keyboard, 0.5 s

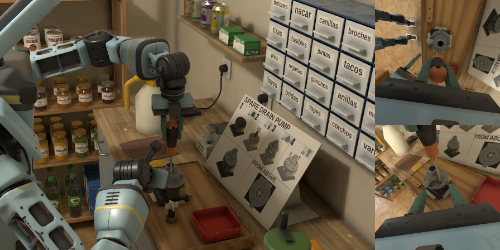R -55 721 1200, 31 53 79, 93 0 -36, 55. L -25 611 1255, 0 100 0, 98 0 21, 33. Base. Camera 877, 1 42 91, 100 -3 0

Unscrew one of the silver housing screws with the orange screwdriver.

L> a3 s2 q38 x33
